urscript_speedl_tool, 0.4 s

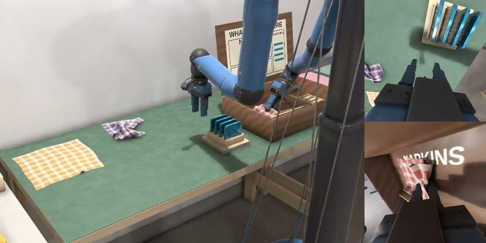R 405 843 1951, -54 74 -39, 60 67 44, 20. L 63 726 1657, 0 100 0, 60 0 -80, 44. Base. Camera 1678, 0 42 91, 100 1 0

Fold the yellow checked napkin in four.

speedl(in_tool([0.001, 0.017, -0.034, 0.00, 0.00, 0.00]), a=5) # right
rq_move(199) # right
speedl(in_tool([0.000, 0.000, 0.000, 0.00, 0.00, 0.00]), a=5) # left
rq_move(135) # left
set_base([0.000, 0.000, 0.000])
